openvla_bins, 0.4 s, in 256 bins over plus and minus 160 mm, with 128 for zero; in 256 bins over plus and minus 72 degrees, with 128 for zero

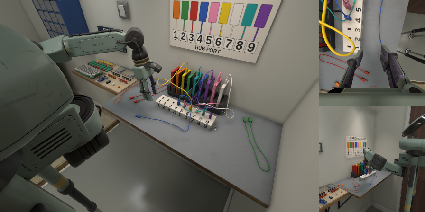R -39 -59 686, 21 79 58, -50 59 -63, 48. Base. Camera 534, -4 -75 -66

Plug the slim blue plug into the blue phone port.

85 168 135 135 114 133 107 128 128 128
